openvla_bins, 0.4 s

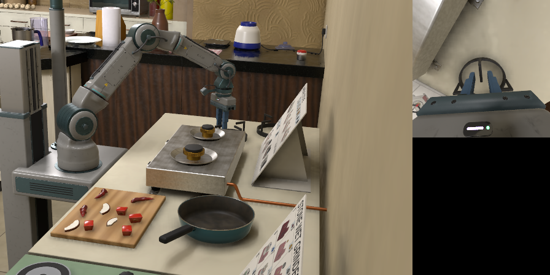R 62 -52 2179, -4 95 32, -55 -29 78, 28. Base. Camera 719, 4 -95 -32

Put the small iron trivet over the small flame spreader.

128 129 128 128 128 128 0 128 128 128
